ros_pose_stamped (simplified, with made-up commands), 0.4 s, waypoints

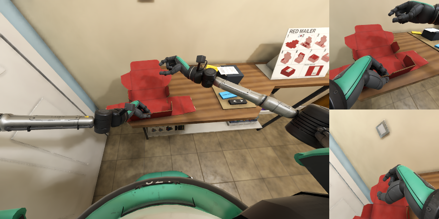R 584 -42 1014, 11 94 -32, 96 -2 27, 22, tips 15 21 124, 15 72 125, 6 43 75, -10 40 66, -21 39 60. L 417 40 873, 2 -62 -79, -100 -1 -3, 0, tips 16 -38 124, 21 -50 125, 5 -52 125, -13 -52 122, -28 -49 109. Base. Head -6 49. Camera 112 -7 1327, 58 -6 -81, -10 -100 1
right_pose: {position: {x: 0.5843, y: -0.0422, z: 1.0139}, orientation: {x: -0.523, y: -0.621, z: -0.487, w: 0.322}}
right_gripper: {position: 0.0222}
right_thumb: {thumb_x: 0.0154, thumb_y: 0.0206, thumb_z: 0.1240}
right_index: {index_x: 0.0150, index_y: 0.0722, index_z: 0.1249}
right_middle: {middle_x: 0.0061, middle_y: 0.0433, middle_z: 0.0745}
right_ring: {ring_x: -0.0097, ring_y: 0.0403, ring_z: 0.0660}
right_little: {little_x: -0.0214, little_y: 0.0390, little_z: 0.0597}
left_pose: {position: {x: 0.4172, y: 0.0405, z: 0.8729}, orientation: {x: 0.667, y: -0.669, z: 0.240, w: 0.222}}
left_gripper: {position: 0.0000}
left_thumb: {thumb_x: 0.0158, thumb_y: -0.0380, thumb_z: 0.1236}
left_index: {index_x: 0.0214, index_y: -0.0499, index_z: 0.1248}
left_middle: {middle_x: 0.0046, middle_y: -0.0520, middle_z: 0.1252}
left_ring: {ring_x: -0.0126, ring_y: -0.0520, ring_z: 0.1216}
left_little: {little_x: -0.0276, little_y: -0.0495, little_z: 0.1093}
base: {forward: 0.0000, left: 0.0000, turn_left: 0.000}
head: {pan: -0.098, tilt: 0.861}

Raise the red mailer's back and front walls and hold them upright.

right_pose: {position: {x: 0.5874, y: -0.0515, z: 1.0153}, orientation: {x: -0.525, y: -0.564, z: -0.438, w: 0.463}}
right_gripper: {position: 0.0225}
right_thumb: {thumb_x: 0.0154, thumb_y: 0.0199, thumb_z: 0.1245}
right_index: {index_x: 0.0149, index_y: 0.0720, index_z: 0.1248}
right_middle: {middle_x: 0.0061, middle_y: 0.0433, middle_z: 0.0749}
right_ring: {ring_x: -0.0106, ring_y: 0.0404, ring_z: 0.0665}
right_little: {little_x: -0.0211, little_y: 0.0387, little_z: 0.0595}
left_pose: {position: {x: 0.4171, y: 0.0399, z: 0.8687}, orientation: {x: 0.670, y: -0.667, z: 0.238, w: 0.223}}
left_thumb: {thumb_x: 0.0169, thumb_y: -0.0662, thumb_z: 0.1105}
left_index: {index_x: 0.0190, index_y: -0.0323, index_z: 0.1159}
left_middle: {middle_x: 0.0047, middle_y: -0.0498, middle_z: 0.1245}
left_ring: {ring_x: -0.0121, ring_y: -0.0492, ring_z: 0.1204}
left_little: {little_x: -0.0262, little_y: -0.0472, little_z: 0.1082}
